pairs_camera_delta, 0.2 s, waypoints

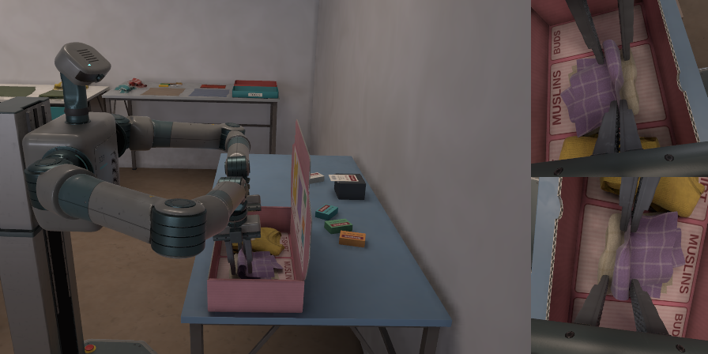R -68 262 1346, 7 88 47, 100 -8 -2, 36. L -69 225 1440, 7 99 -15, -100 8 2, 3. Base. Camera 752, 3 -94 -34

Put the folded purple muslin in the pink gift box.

R: position x=+0 y=+0 z=+0 grip=-16 | L: position x=+0 y=+0 z=+0 rotation rx=+0.0 ry=+0.0 rz=+0.1 grip=-3 | base forward=+0 left=+0 turn_left=+0.0
